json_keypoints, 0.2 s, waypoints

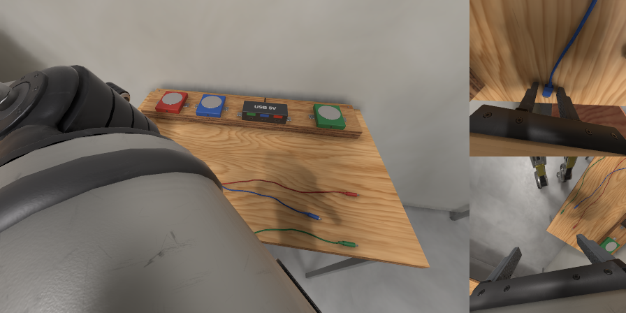R 379 -140 477, 0 0 -100, 0 100 0, 110. L 50 692 15, -17 30 -94, -88 -48 0, 37. Base. Head 53 52. Camera 85 59 509, 37 49 -79, 80 -60 0
{"right": {"points": [378.7, -140.2, 597.4, 378.7, -205.0, 477.3, 378.8, -75.0, 477.5]}, "left": {"points": [70.2, 655.9, 127.3, 25.2, 678.7, 14.7, 75.2, 706.1, 14.7]}, "base": [0.0, 0.0, 0.000], "head": [0.922, 0.905]}

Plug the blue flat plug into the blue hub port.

{"right": {"points": [378.9, -139.4, 597.5, 378.9, -204.3, 477.5, 379.0, -74.3, 477.6]}, "left": {"points": [68.5, 657.1, 127.6, 40.5, 688.2, 14.7, 58.1, 697.9, 14.8]}, "base": [-0.1, 0.0, 0.000]}
